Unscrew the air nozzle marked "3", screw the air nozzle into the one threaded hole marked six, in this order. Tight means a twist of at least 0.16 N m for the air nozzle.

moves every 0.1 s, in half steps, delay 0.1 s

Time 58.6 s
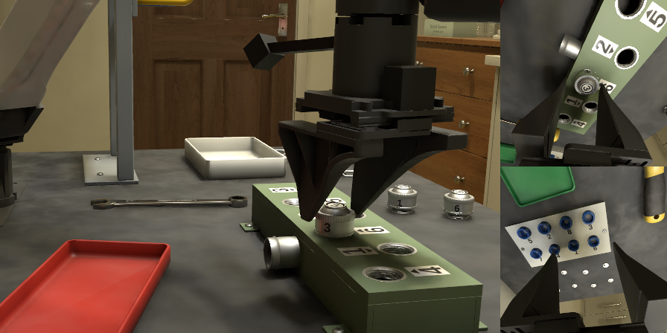C512 R534526307497600500483499599075 L515539386498600497566504575045

L504504501503376505500
L506504500503378505500
L506504500505378504500
L503502503505378504500
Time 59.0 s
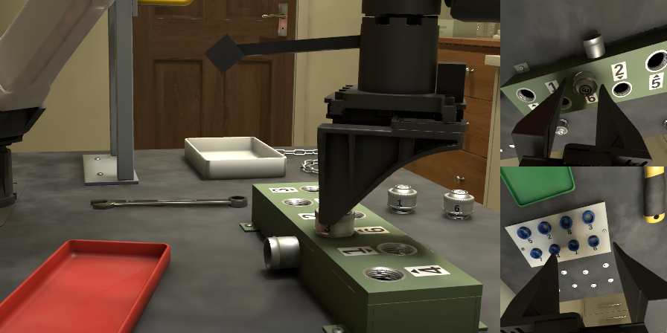C512 R534526307497600500483499599075 L516539385498600497499503600045

L503494503503378503500
L506486502501378498500
L506486502501376498500
L505488504503376500500
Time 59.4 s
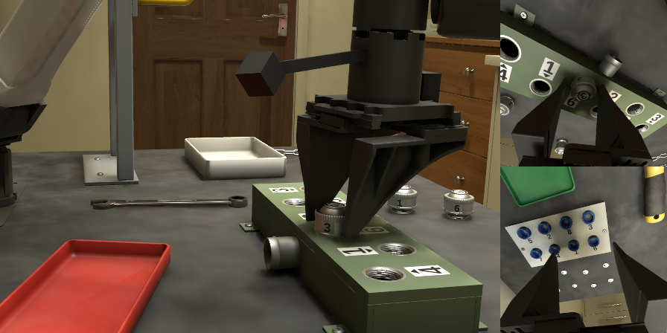C512 R534526307497600500483499599075 L516540385496600498426499567045

L503492503502388501500
L502496504502406501500
L502496504500436500500
L502494504501468498500
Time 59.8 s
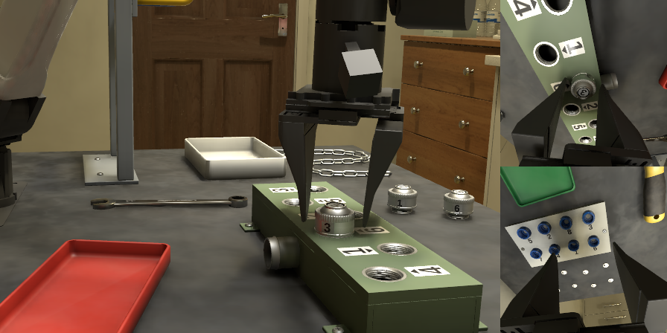C512 R534526307497600500483499599075 L516540386497600497400497503045

hold
hold
L498492499498500499482
hold
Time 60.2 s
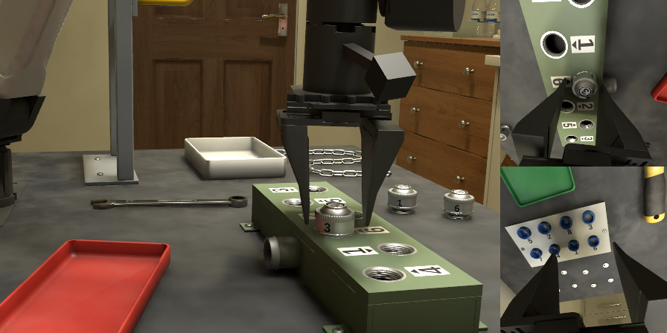C512 R534526307497600500483499599075 L517540386497600498400497494045

hold
L501492498498500496492
hold
L500492497
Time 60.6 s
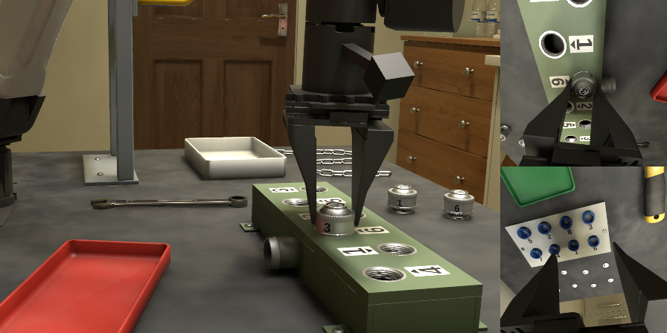C512 R534526307497600500483499599075 L517540386497600498400496495031

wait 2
L501494498498522496500
L500496497498550496500
L500496494497582497500
L500498497497598497504
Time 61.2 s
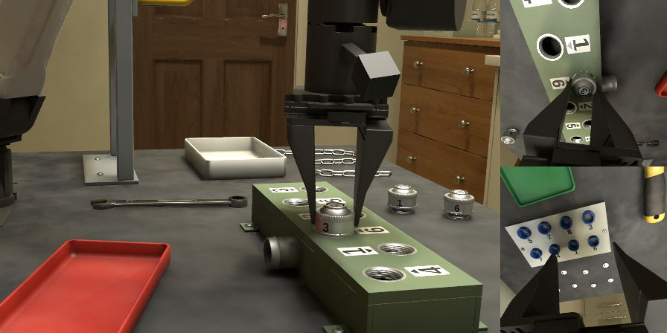C512 R534526307497600500483499599075 L517540386497600498403498522031

L500498497497586497500
L500500497497562497500
L500500500498544499500
L500500500498542499500
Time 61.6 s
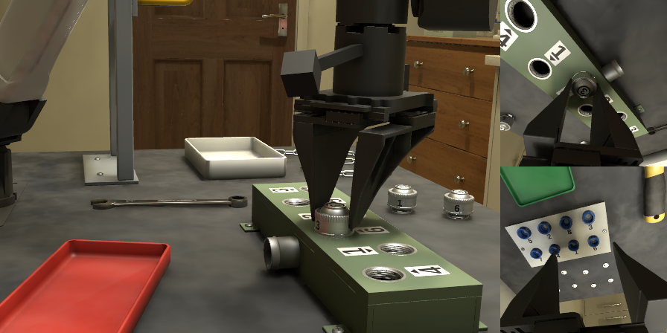C512 R534526307497600500483499599075 L516540386498600497421500561031

L500500500500542500500
L500502500500542500500
L500502500500542500500
L500502500498540499500
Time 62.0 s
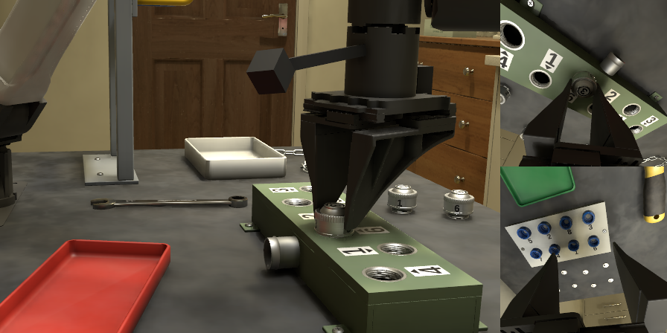C512 R534526307497600500483499599075 L516540386498600497440501580031

L500502500500540500500
L499502502500540500500
L499504502500540500500
L499504502500544500500
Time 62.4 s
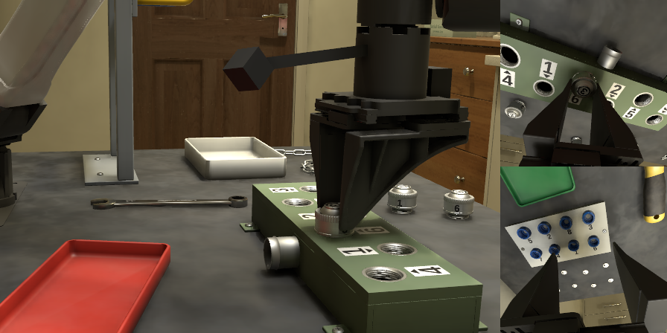C512 R534526307497600500483499599075 L516540386498600497462502592031

L497504500500568500500
L496506502498592499500
L496506502498584499500
L499506502500560500500
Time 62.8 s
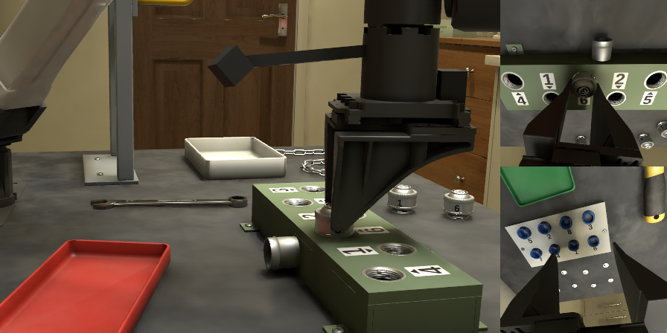C512 R534526307497600500483499598075 L516540385499600496514504599031

L499506502502546501500
L497506500502542501500
L497506500502540501500
L499506502502544501500
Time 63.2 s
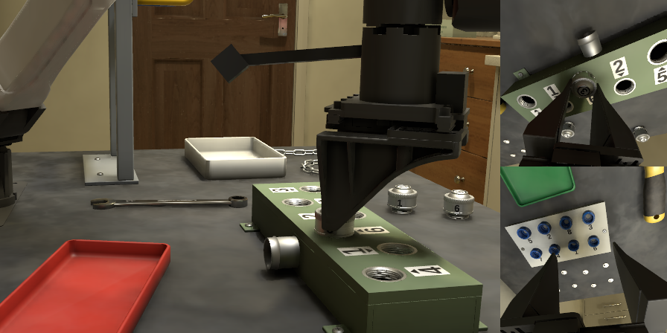C512 R534526307497600500483499599075 L516540386498600496541504591031

L497506503500570500500
L497506503500594497500
L496506505501592498500
L496506505501574498500
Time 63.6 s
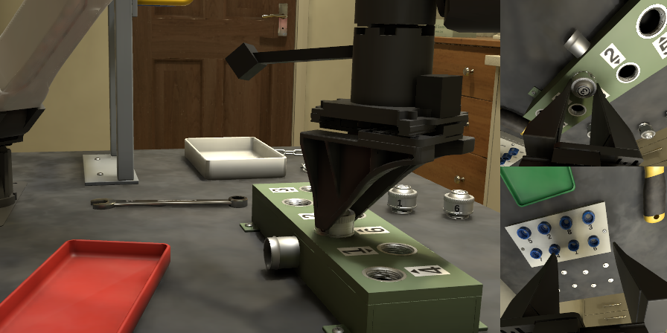C512 R534526307497600500483499599075 L516540386498600496581504559031

L497506503501552498500
L497506503503532500500
L497506503503522500500
L497506503503520500500
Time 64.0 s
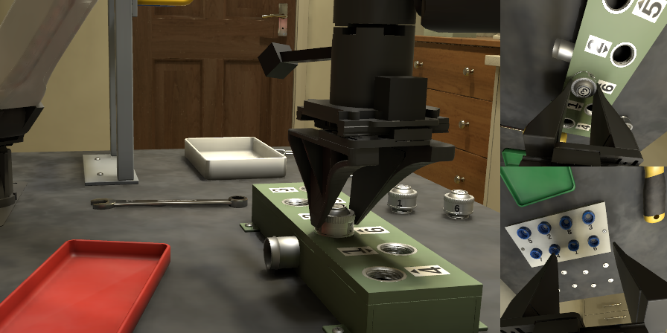C512 R534526307497600500483499599075 L516541386498600497593504538031

L499506504503520500500
L499506504503522500500
L497506503501534498500
L497506503501548498500
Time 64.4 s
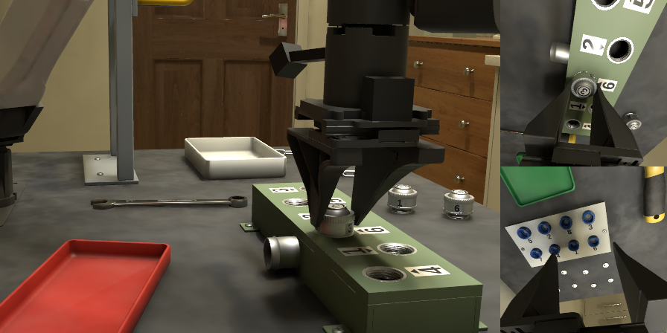C512 R534526307497600500483499599075 L515541386498600496598503521031

L499506504501554498500
L499506504501552498500
L499506504501542498500
L499506504501530498500
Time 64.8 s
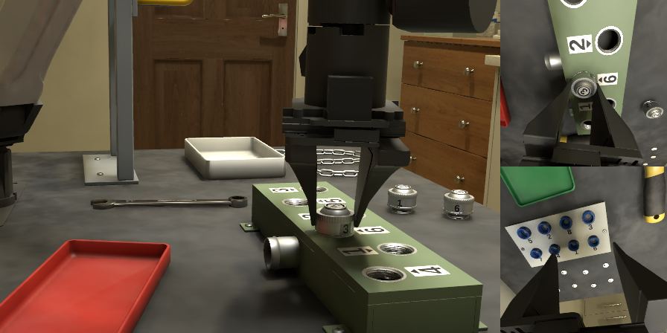C512 R534526307497600500483499599075 L515541386497600496600502492031

L499506504501522498500
L499506504503518500500
L499504504503518500500
L499504504501520498500
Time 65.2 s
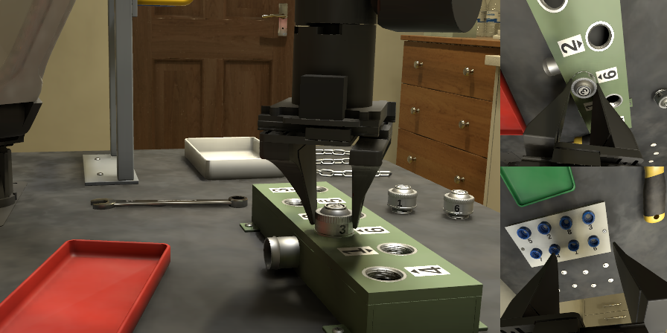C512 R534526307497600500483499599075 L515541386497600497597502476031

L499504504501534498500
L499504504501546498500
L499504504501552498500
L500504503501552498500
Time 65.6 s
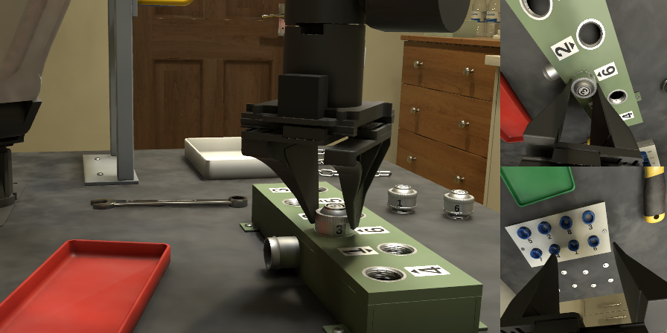C512 R534526307497600500483499599075 L515541386497600496590501456031

L500504503501544498500
L500500500500488500500
hold
hold
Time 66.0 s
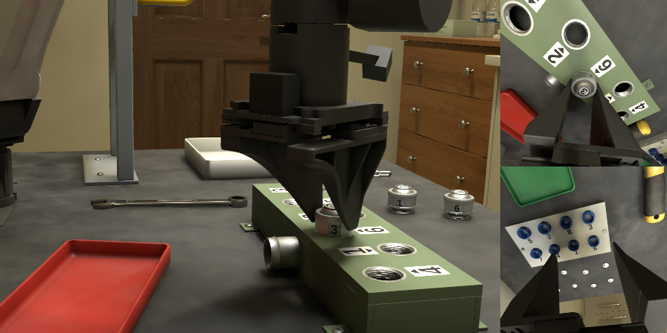C512 R534526307497600500483499599075 L515541386497600496585500447031

hold
hold
L501500498500506500500
L501500498500514500500
L500500497500522500500
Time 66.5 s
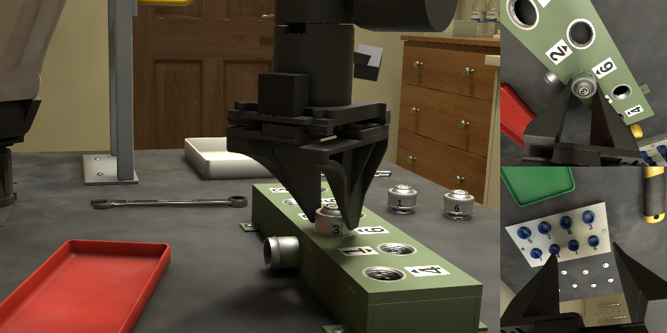C512 R534526307497600500483499599075 L515541386497600496585500447031

L498500499498524499500
L500500500
hold
L500500497500508500500
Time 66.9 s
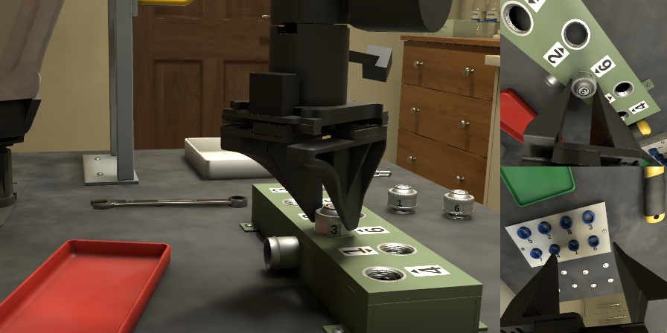C512 R534526307497600500483499599075 L515541386497600496580500440031

hold
hold
L500498497500508500523
hold
hold
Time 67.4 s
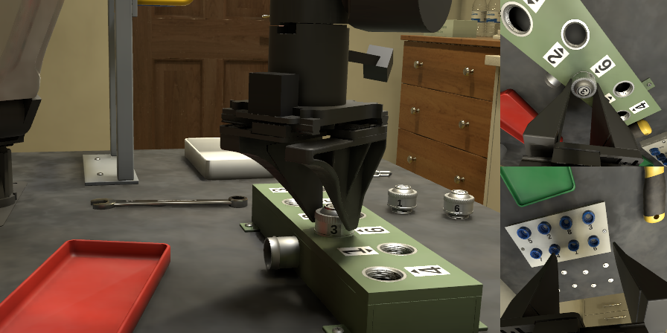C512 R534526307497600500483499599075 L515541386497600497579500438053

hold
L498496499500502500506
L498484499500492500500
L497468500501484498505
